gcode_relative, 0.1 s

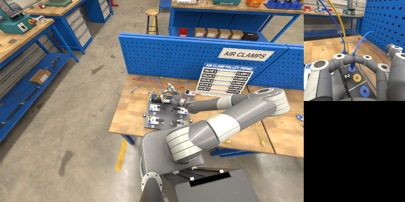R 518 -52 129, 73 66 -20, 68 -73 5, 0, tips 0 -13 159, 30 94 176, 0 6 162, -30 94 176. Base. Camera 7 143 889, 51 -10 -85, -19 -98 0

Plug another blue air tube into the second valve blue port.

G91 G1 X1.7 Y-0.1 Z-2.7 A0.0 B0.0 C0.0 S0.5
